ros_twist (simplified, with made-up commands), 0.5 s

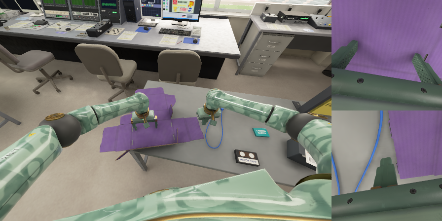R 436 -308 30, -1 0 -100, 6 100 0, 0. L 483 31 15, -7 1 -100, 8 100 0, 109. Base. Head -11 53. Camera 123 -15 626, 59 -12 -79, -20 -98 0

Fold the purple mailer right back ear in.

right_twist: {linear: {x: -0.005, y: 0.025, z: -0.035}, angular: {x: 0.00, y: 0.00, z: 0.00}}
right_gripper: {position: 0.000}
left_twist: {linear: {x: 0.000, y: 0.000, z: 0.000}, angular: {x: 0.00, y: 0.00, z: 0.00}}
left_gripper: {position: 0.110}
cmd_vel: {linear: {x: 0.000, y: 0.000}, angular: {z: -0.002}}
head: {pan: 0.00, tilt: 0.00}
